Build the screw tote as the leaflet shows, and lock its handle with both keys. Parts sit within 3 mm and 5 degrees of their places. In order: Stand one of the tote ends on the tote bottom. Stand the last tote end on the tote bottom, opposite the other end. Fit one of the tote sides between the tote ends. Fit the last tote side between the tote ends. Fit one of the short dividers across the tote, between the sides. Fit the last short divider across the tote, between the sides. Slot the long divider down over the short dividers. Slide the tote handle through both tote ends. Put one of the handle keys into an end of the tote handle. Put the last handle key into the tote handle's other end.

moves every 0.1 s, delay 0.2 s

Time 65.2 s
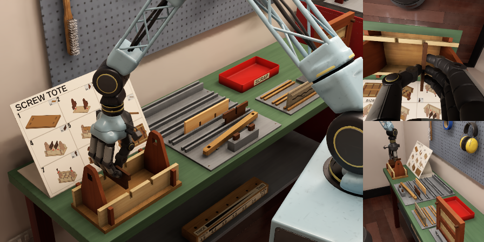C533 R452734553496600497431495428001t500487676i530512678m500511677r470510678e527575541

R500505500
R500505500
R500505500
R501505500
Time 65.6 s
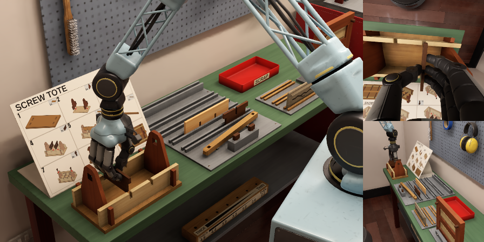C533 R452737553496600497431496428001t500487676i530512678m500511677r470510678e525577541

R500505500
R500506500
R500506500
R500505500
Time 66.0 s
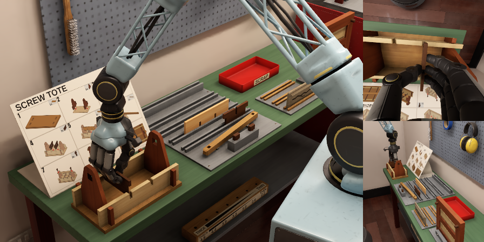C533 R452739553497600497431496428001t500487676i530512678m500511677r470510678e524578542

R500505500
R500506500
R500506500
R500505500
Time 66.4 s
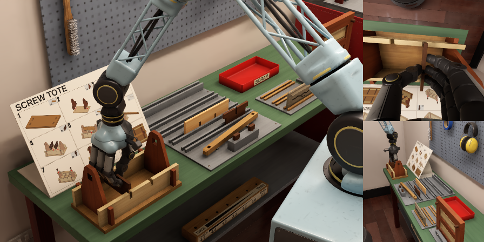C533 R452742553497600498431496428001t500487676i530512678m500511677r470510678e523580542

R500505500
R500505500
R500505500
R500505500i500485493r500482491
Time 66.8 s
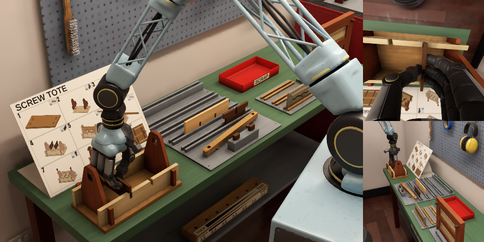C533 R452745553497600498431496428001t500487676i530512678m500511677r470510678e521582543

R500506500
R500506500
R500505500
R500505500
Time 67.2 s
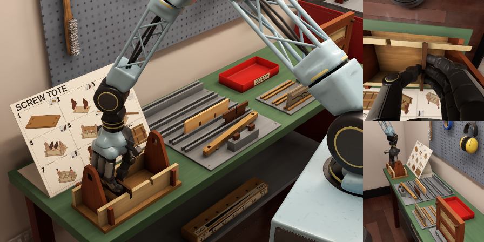C533 R452747553497600497431496428001t500487676i530512678m500511677r470510678e520583543

R500506500
R500506500
R500505500
R500504500
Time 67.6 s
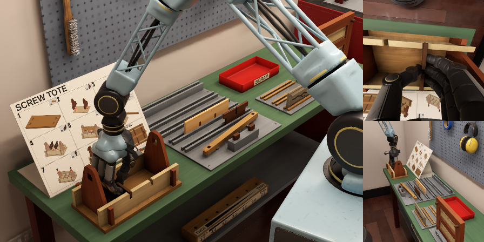C533 R452749553497600497431496428001t500487676i530512678m500511677r470510678e519585544

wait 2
R501501500t500515494i500490496m500494498r500488495
Rt500504499i500498499m500498500r500497499
Rt500499500i500501500m500501500r500501500
R500501499
R500500499t500499499m500501499r500500499
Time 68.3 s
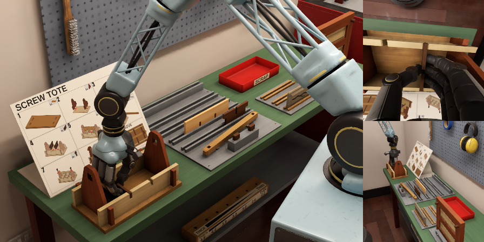C533 R452750553496600498431496428003t500486676i530513678m500512678r470512679e519585544

Ri500501500r500501500
R501498500t500497500i500504500m500504500r500504500
R500495500t500493500i500508500m500508501r500509500
R500487500t500492500
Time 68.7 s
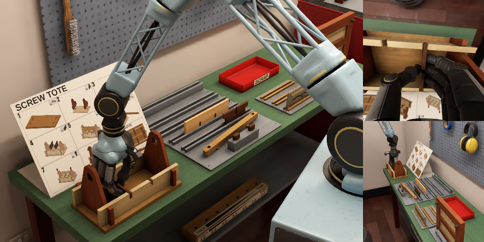C533 R452750553497600498431496428006t500484676i530514678m500513677r470512678e519585544

R500478500t500495500i500504500
R500465501
R501455501
R503449503500501500500
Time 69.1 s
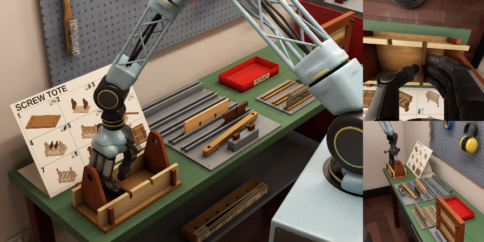C533 R452743553496600498431496428020t500477676i530521678m500520678r470521678e521582543

R507449507500503499500
R514454516499507499500
R522462525499510499500
R530475533499514499500
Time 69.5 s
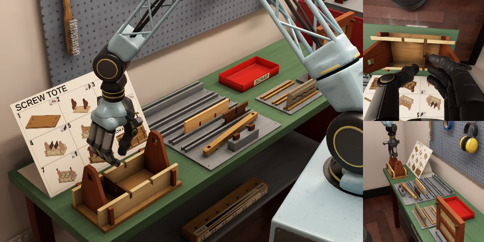C533 R455719557496600498427496431020t500477676i530521678m500521678r470521678e536566538

R533488538500516499500
R535498540500517499500
R536504540500517499500
R536505541500517500500
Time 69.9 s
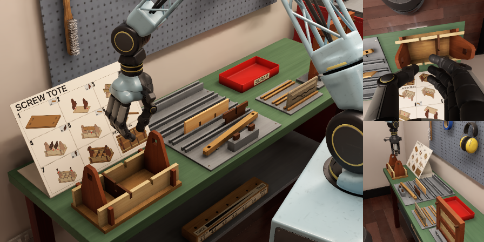C533 R469712572497600498414496450020t500477676i530521678m500521678r470521678e546561539

R536505541500517500500
R536505540500517499500
R536505540500517499500
R536505540500517499500
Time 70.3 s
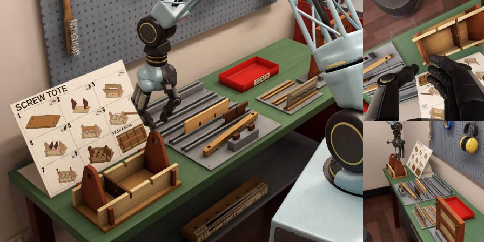C533 R483714588497600499405496471020t500477676i530521678m500521678r470521678e551561543

R536505540500517499500
R536505540500517499500
R535505540501517500500
R536505540501517500500
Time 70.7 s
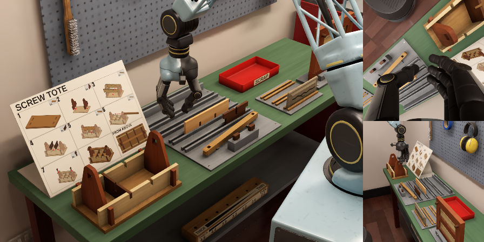C533 R501716608498600499400498500020t500477676i530521678m500521678r470521678e558564551

R536505540500517499500
R535505540500517499500
R535505541501517499500
R536505540501517499500
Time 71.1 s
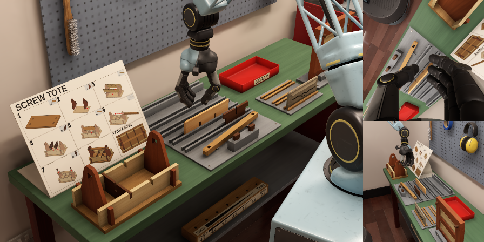C533 R516719626498600499403498526020t500477676i530521678m500521678r470521678e562567558

R536505540500517500500
R535505540500517500500
R536506540501517499500
R535508539501516499500
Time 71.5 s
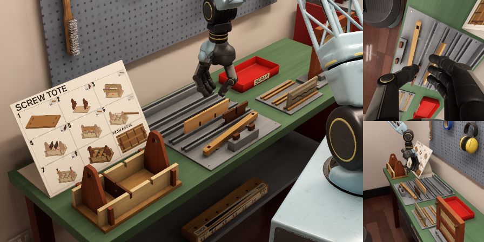C533 R530721642498600500412499547020t500477676i530521678m500521678r470521678e566571564

R532511537500515500500
R526520529500512500500
R517529519501508499500
R507534508501504499500
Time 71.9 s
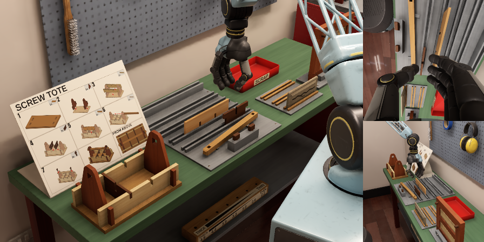C533 R545725659499600499425499567020t500477676i530521678m500521678r470521678e569580573

R502533503
R500524500
R500514499
R499507499
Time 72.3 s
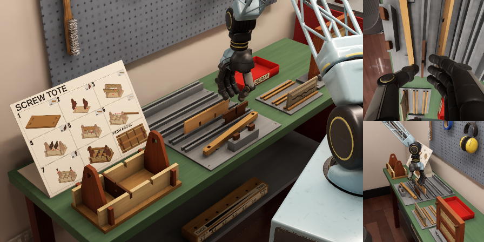C533 R548740662500600500429500571020t500477676i530521678m500521678r470521678e569591581

R500504499
hold
hold
hold
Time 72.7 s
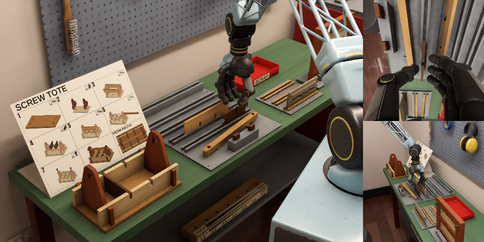C533 R548742662500600500429500571020t500477676i530521678m500521678r470521678e569592582

R500506499
R500512498
R500517499
R499519500t500502500i500498500m500498500r500498500
R500517500t500505500i500495500m500495500r500495500
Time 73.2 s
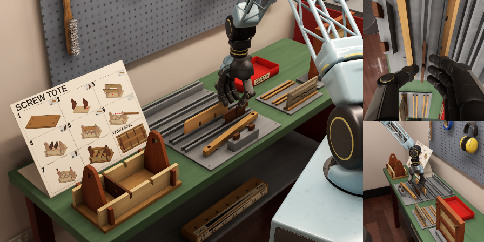C533 R548745662500600500429500571020t500477676i530521678m500521678r470521678e568593582

R500512499t500505500m500495500r500495500
R500505500t500505500i500495500m500495500r500495500
Rt500505500i500495500m500495500r500495500
Rt500505500i500495500m500495500r500495500
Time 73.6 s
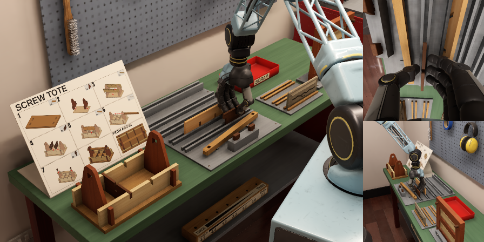C533 R548752662500600500429500571012t500481676i530517678m500516678r470517678e568598585

Rt500505500i500495500m500494500r500495500
Rt500501500i500495500m500494500r500494500
Rt500505498i500497499m500497499r500497499
Rt500515493i500493496m500494496r500493496
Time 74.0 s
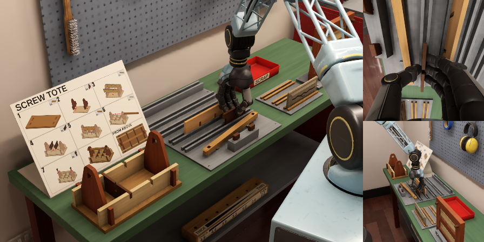C533 R548752662500600500429500571004t500484676i530513678m500512679r470513679e568598585

Rt500524488i500490495m500490495r500490495
Rt500526486i500488494m500488494r500488494
Rm500487494
R500498499t500524488i500487495r500487495
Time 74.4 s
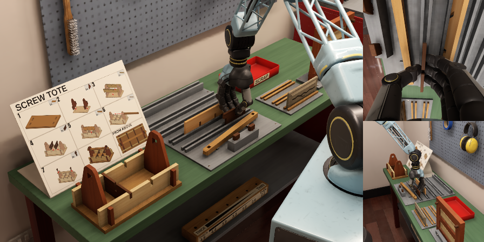C533 R548752662500600500429500571001t500486675i530511678m500511678r470511678e568598585

R500490499
R500479500
R500466499
R498457496500499500500
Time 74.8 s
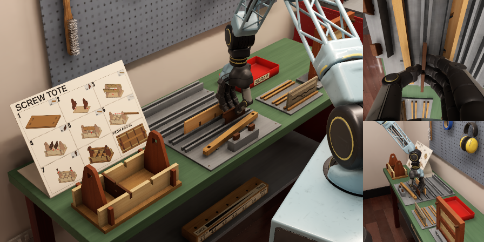C533 R548749662500600500429499571001t500487675i530511678m500511678r470511678e568595584

R490453489500495500500
R482456481499490500500
R475467471499486500500
R470478466500484501500
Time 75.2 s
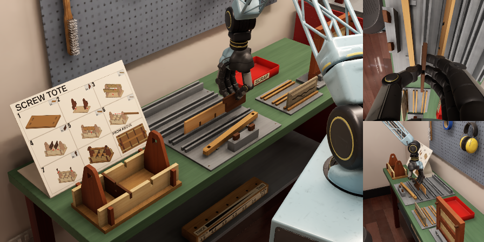C533 R545731658499600501425499567000t500487675i530512678m500511678r470511678e569582574

R467485462500482501500
R466488461499481501500
R466489461499481501500
R467489462499482501500
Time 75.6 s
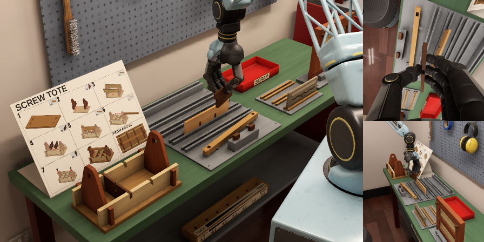C533 R534722645498600501413498549000t500487675i530512678m500511678r470511678e567574567

R467489462499482501500
R466489462499482501500
R466489461499482501500
R467489461500481501500
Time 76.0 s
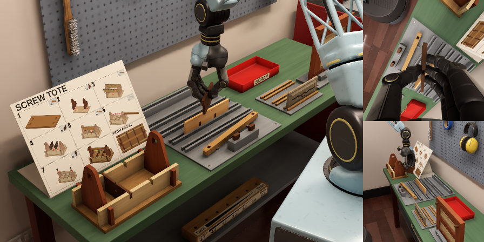C533 R519717628497600500403497522000t500487675i530512678m500511678r470511678e565567559

R467489462500481501500
R466488462499482502500
R467489462499482501500
R467489462499482501500
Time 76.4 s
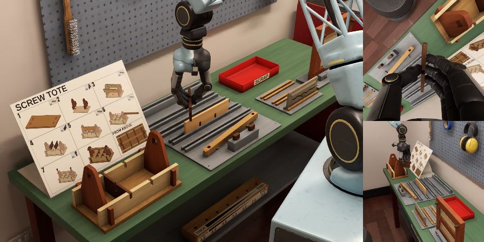C533 R504713611496600499400496494000t500487675i530512678m500511678r470511678e562562551

R466489461499482501500
R467489462500481502500
R466489462500481502500
R466490462499482501500
